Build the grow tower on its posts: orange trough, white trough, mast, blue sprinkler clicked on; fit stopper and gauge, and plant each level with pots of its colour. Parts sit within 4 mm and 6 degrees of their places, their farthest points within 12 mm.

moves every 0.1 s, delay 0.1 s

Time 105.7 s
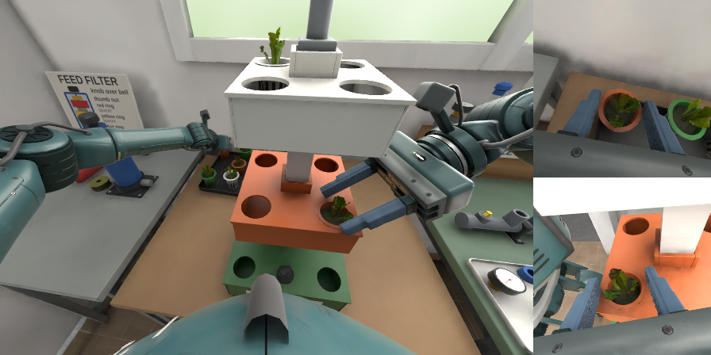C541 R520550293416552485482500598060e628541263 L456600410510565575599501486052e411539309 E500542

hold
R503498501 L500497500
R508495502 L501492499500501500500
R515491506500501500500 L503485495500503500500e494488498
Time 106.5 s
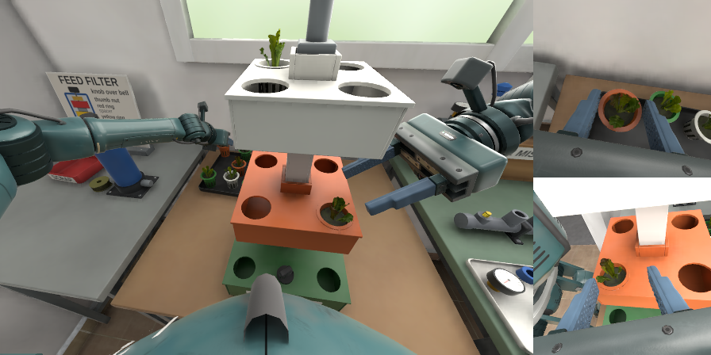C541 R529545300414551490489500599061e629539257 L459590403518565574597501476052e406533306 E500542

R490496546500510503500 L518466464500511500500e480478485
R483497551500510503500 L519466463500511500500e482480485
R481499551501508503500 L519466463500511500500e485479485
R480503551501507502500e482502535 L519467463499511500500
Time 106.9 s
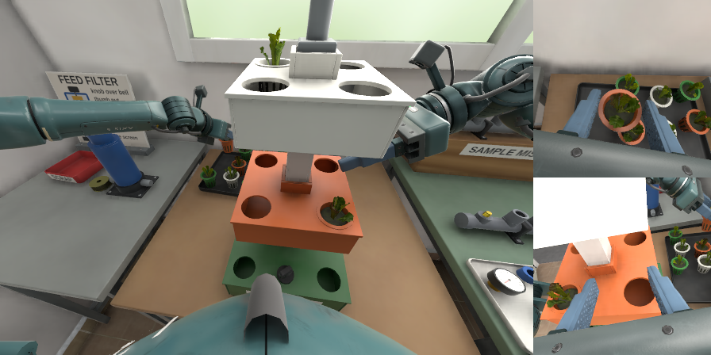C541 R525543321412547502502501600061e626541268 L466575388529565570592501461052e397524300 E500542

R480507550500506501500 L520467463499512500500
R478513547500505500500 L521466463500512500500
R475520542 L520466463500512500500
R472526536501499499500 L520465463500513500500
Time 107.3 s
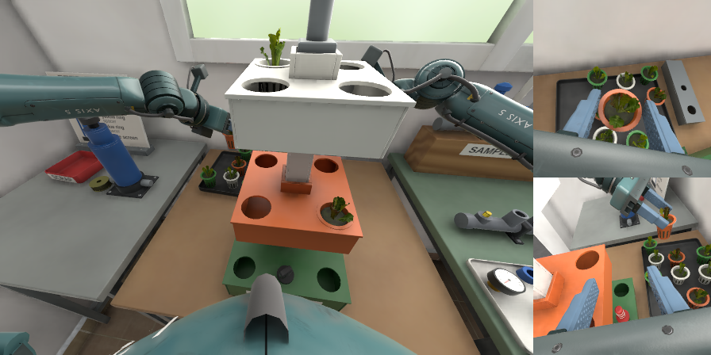C541 R516548342411546508510501600061e616543284 L475561371541565564584501446052e392516294 E500542

R469532529501496499500 L520466463499513500500
R468537522500494498500 L519467462499514500500
R467538517500493498500 L517469459500515500500
R467539513500492497500 L513473455500516500500e490494486
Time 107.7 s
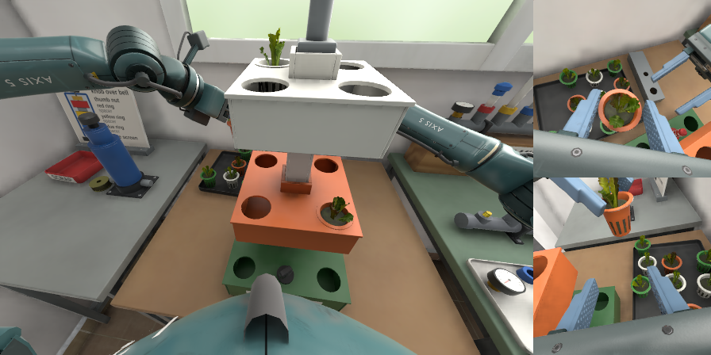C541 R503562354412548502502501600061e602549297 L483546355553566554571501430052e388511289 E500542

R467540510501492497500 L509479451500517500500e487498484
R469539508501491497500 L505485449500518500500e485503484
R472536507500492497500 L502490448499518499500e483509484
R477529506500493498500 L501495449499518499500e485510485
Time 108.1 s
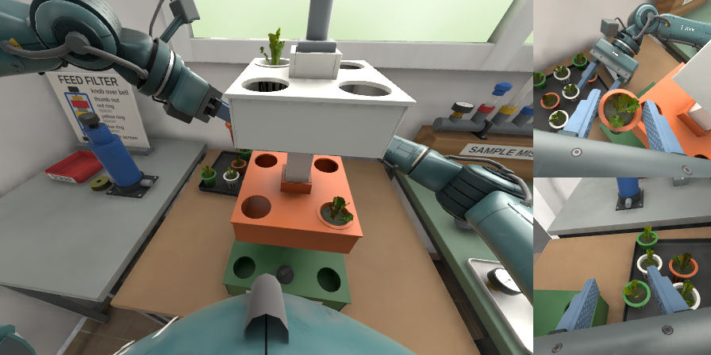C541 R489579358415551490489501599061e586556305 L486537333565566538550501414052e383510282 E500542

R483521504501495498500 L501499452500519500500
R490513502501497499500 L503500457500519500500
R496506501 L506502462499518500500
L508502467499518500500
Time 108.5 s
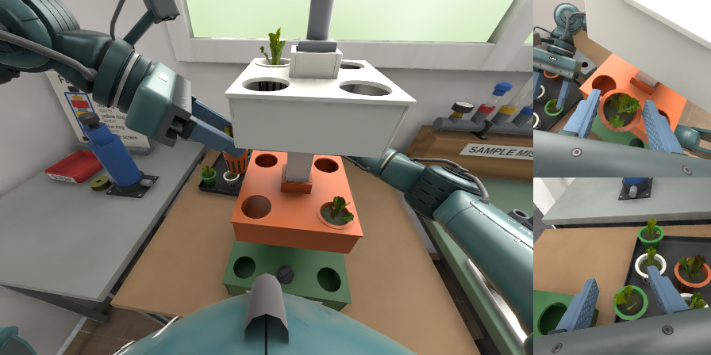C541 R482587359417553485482500598061e575558309 L487536313573566519525500403052e377514277 E500542

R500499500 L510502470500519500500
L511502475500518500500
L511502479499516500500
L509502483499513500500e507500510
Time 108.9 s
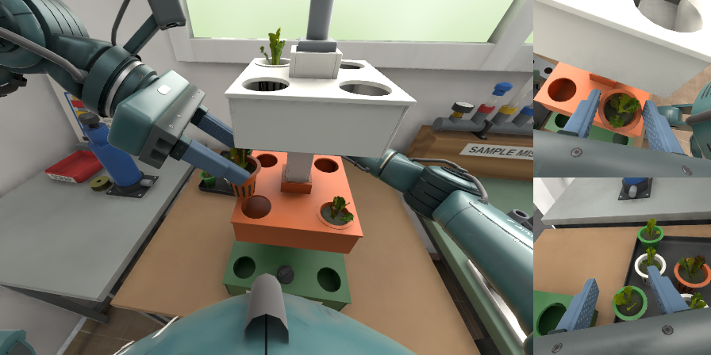C541 R482587359416553485482500598061e574559309 L491537300575566498498500400052e378517280 E500542

L507502488500509500500e505499507
L504501493500506500500e504500505
L502500497
hold
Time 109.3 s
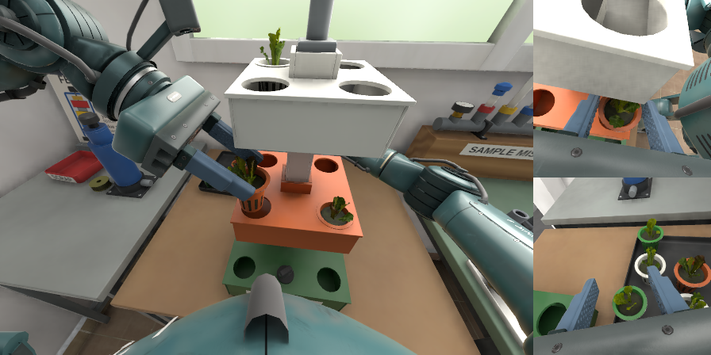C541 R482587359416553485482500598061e574558309 L494538295574566488485499401052e381517283 E500542

hold
hold
R501508500 L502510502
R501517500 L505521503
R500523500 L504527503
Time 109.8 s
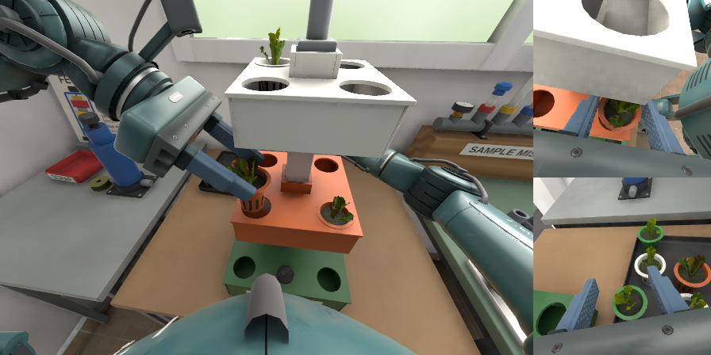C541 R482588360416553485482500598061e575559309 L494539296574566488485499401052e381517284 E500542

R500523500 L501527501
R500519499500501500500 L500521500
R500514500 L500514500
R501508501 L500507500
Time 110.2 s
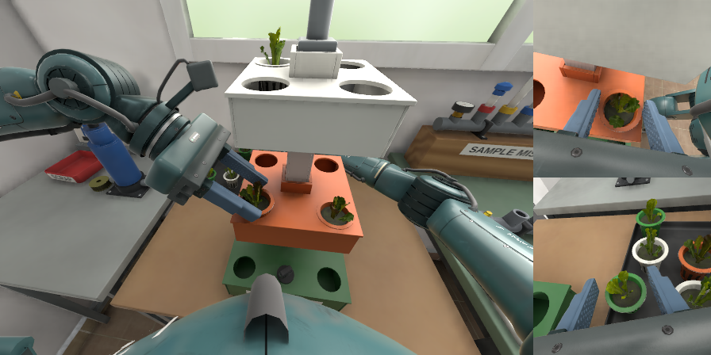C541 R482598359416553485483500598061e573564307 L495550296575565488485499401052e381522285 E500542

R500502500500500500490
hold
R500500500 L499500500500500500509
hold
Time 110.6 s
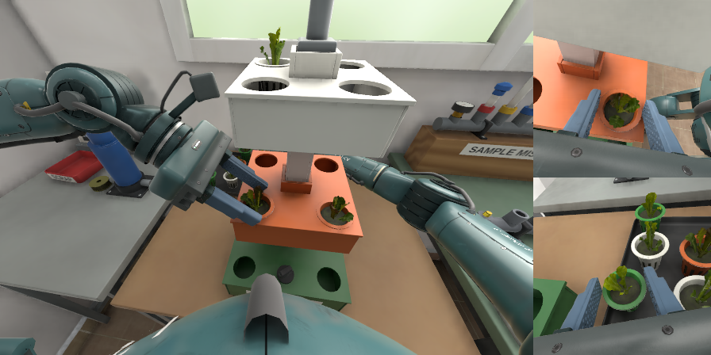C541 R482600359416553486483500599052e573565307 L495552296575565488485499401052e381522285 E500542

L500499501
hold
R500499500500499500500 L500499500
R502495500 L495497501500498500500
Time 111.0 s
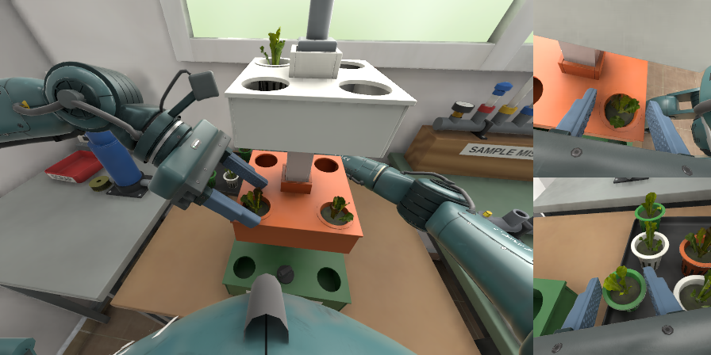C541 R482600359416553486483500599052e573565307 L495552296575565488485499401061e381522285 E500542

R505490500500499500500 L489495503500496500500
R513485500500497500500 L478496507501492500500
R523481500500495500500 L469499513500488500500e478505468
R535478499500493500500 L465506521500485500500e479508466
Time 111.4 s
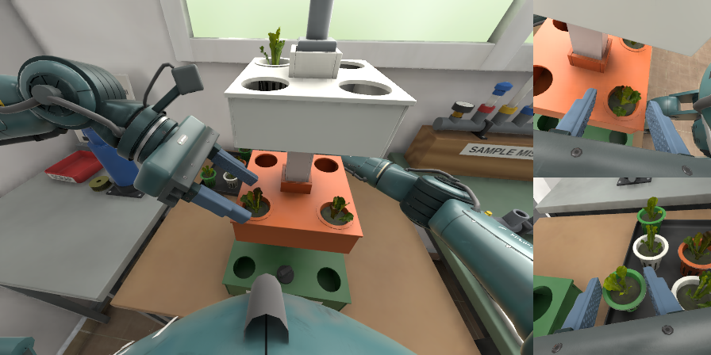C541 R485596359417553483480500598052e574563307 L490550298575565493491500400061e377523280 E500542

R543476497500491500500 L467514529500483500500e481512469
R547476496500490500500 L472519537500482500500e488510479
R548476495500489500500 L477522543500482500500
R549478492500488500500 L481523546500482500500
